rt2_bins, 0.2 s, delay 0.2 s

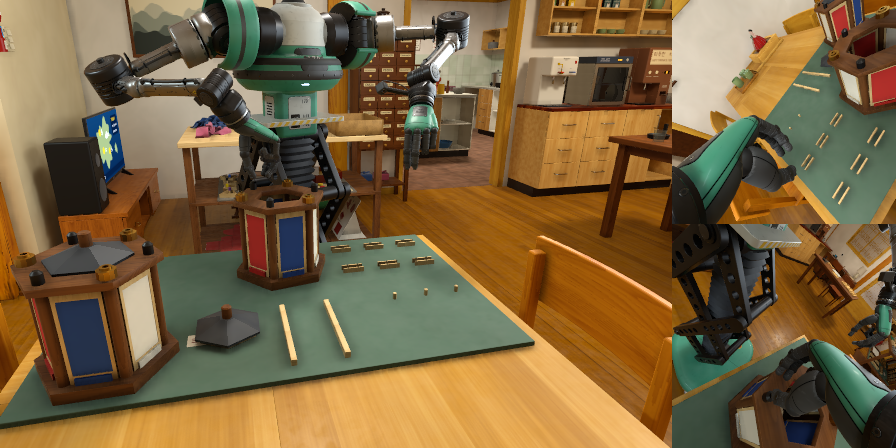R 241 -258 233, 0 0 -100, -9 100 0, 20, tips 16 29 124, 24 64 125, 6 64 125, -10 40 66, -21 39 59. L 433 55 248, 0 0 -100, -66 75 0, 20, tips 15 -29 125, 24 -64 126, 6 -64 125, -10 -40 66, -22 -39 60. Base. Camera 1155 -735 468, -74 57 -34, 61 79 0

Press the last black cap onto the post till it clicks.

0 129 129 125 128 126 128 200 128 128 128 128 128 128 128 128 128 128 128 128 128 128 128 128 128 128 128 128 128 200 128 128 128 128 128 128 128 128 128 128 128 128 128 128 128 128 128 128
